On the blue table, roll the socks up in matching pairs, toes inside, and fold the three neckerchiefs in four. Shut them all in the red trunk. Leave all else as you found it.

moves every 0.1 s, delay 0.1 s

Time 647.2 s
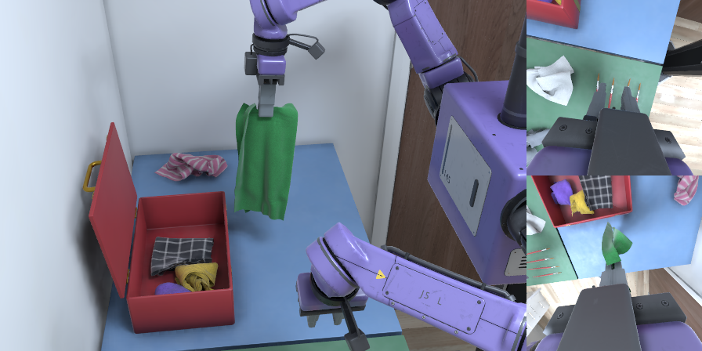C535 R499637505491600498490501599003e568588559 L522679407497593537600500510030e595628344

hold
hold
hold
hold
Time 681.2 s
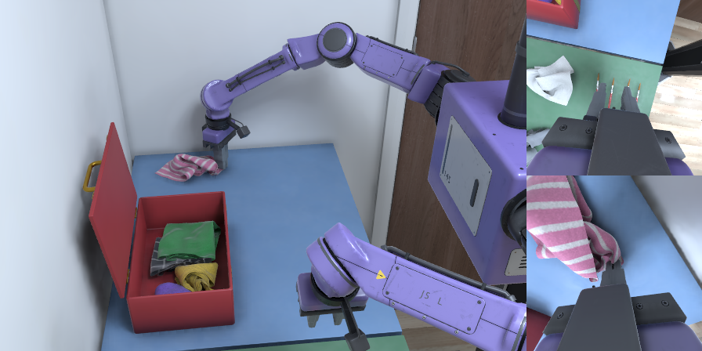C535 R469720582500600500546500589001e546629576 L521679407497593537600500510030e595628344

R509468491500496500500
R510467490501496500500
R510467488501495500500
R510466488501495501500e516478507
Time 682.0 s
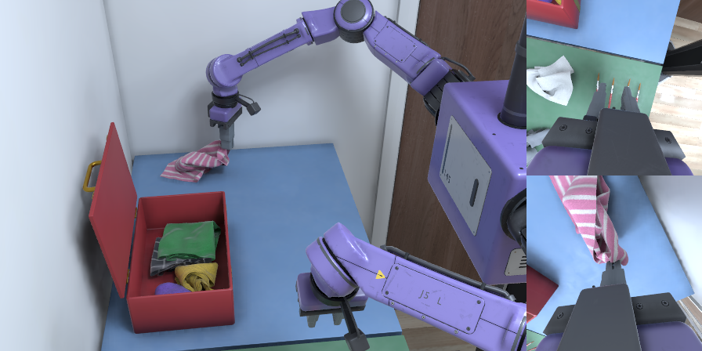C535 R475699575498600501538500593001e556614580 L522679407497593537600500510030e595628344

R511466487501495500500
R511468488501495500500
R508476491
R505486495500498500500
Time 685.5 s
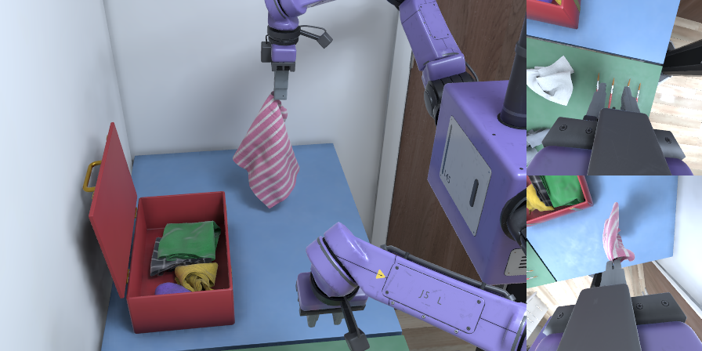C535 R510645535495600501496499600001e580597583 L522678407497593537600500510030e595628344

R513500475500496497500e488506499
R513500475500496497500e487505498
R513500476500496497500e488504498
R509500483e491503498
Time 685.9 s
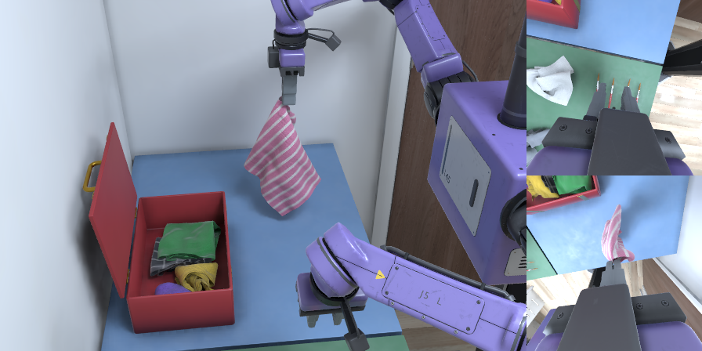C535 R514645527499600501492499600001e577598583 L521679407497593537600500510030e595628344

R505500490
hold
hold
hold
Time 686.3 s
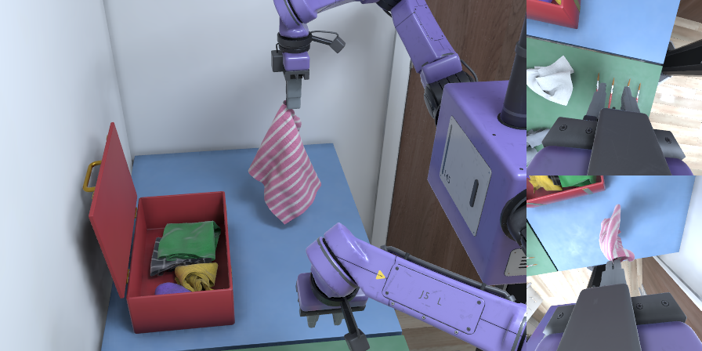C535 R515645525500600501490499600001e575599582 L522679407497593537600500510030e595628344

hold
hold
hold
hold
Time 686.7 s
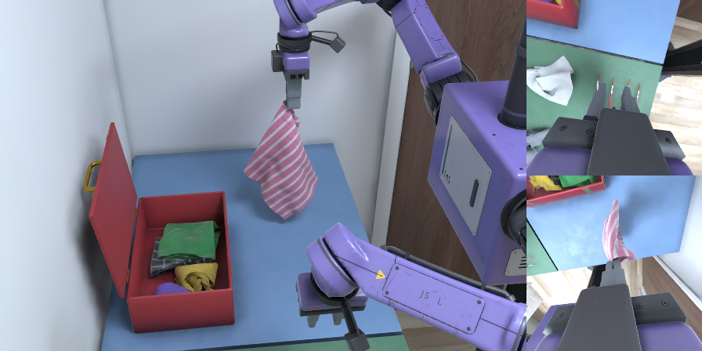C535 R515645525500600501490499600001e575599582 L522679407497593537600500510030e595628344

hold
hold
hold
hold
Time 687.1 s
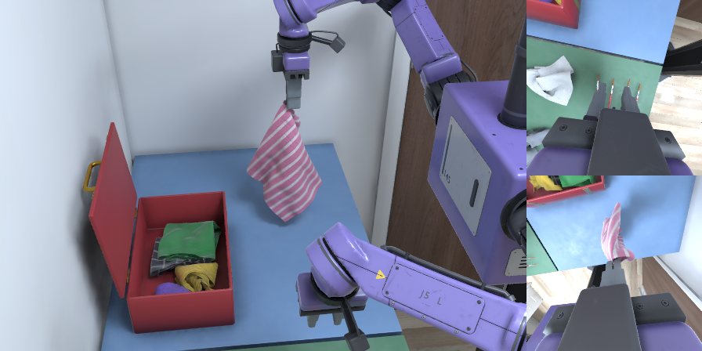C535 R515645525500600501490499600001e575599582 L522679407497593537600500510030e595628344

hold
hold
hold
hold
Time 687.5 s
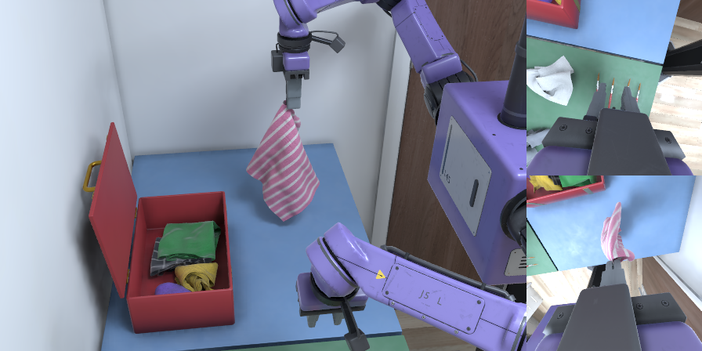C535 R515645525500600501490499600001e575599582 L522679407497593537600500510030e595628344

hold
hold
hold
hold
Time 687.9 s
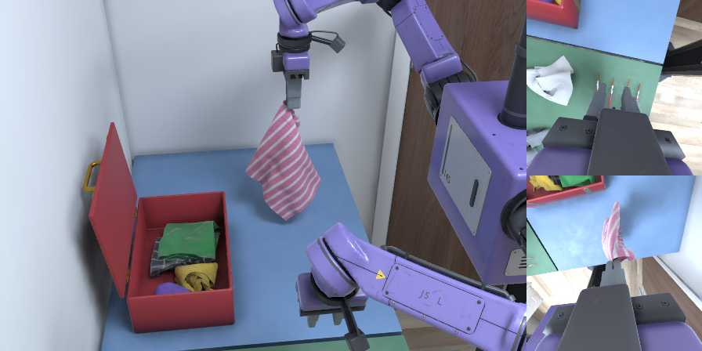C535 R515645525500600501490499600001e575599582 L522679407497593537600500510030e595628344

hold
hold
hold
hold
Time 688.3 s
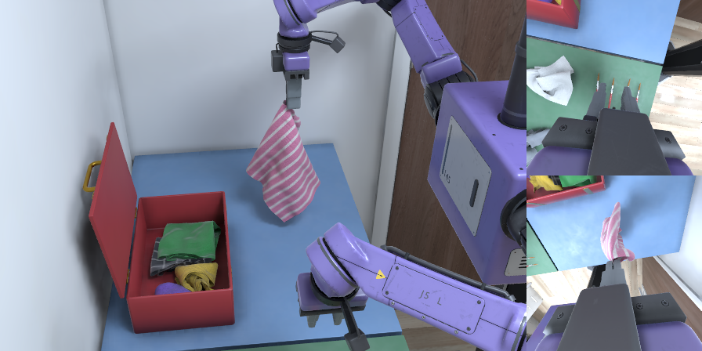C535 R515645525500600501490499600001e575599582 L522679407497593537600500510030e595628344

hold
hold
hold
hold
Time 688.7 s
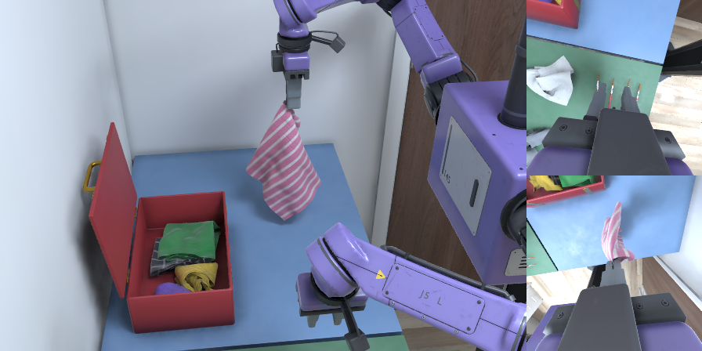C535 R515645525500600501490499600001e575599582 L522679407497593537600500510030e595628344

hold
hold
hold
hold
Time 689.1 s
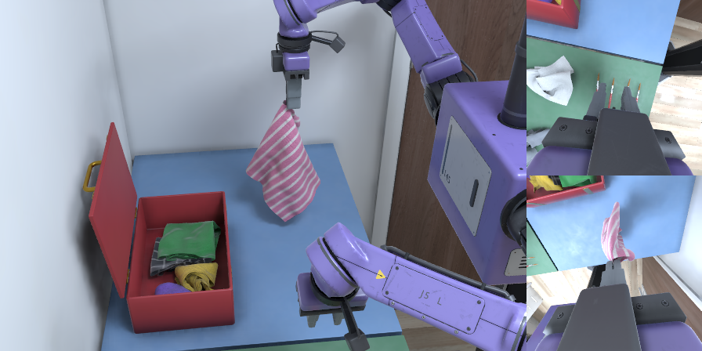C535 R515645525500600501490499600001e575599582 L522679407497593537600500510030e595628344

hold
hold
hold
hold
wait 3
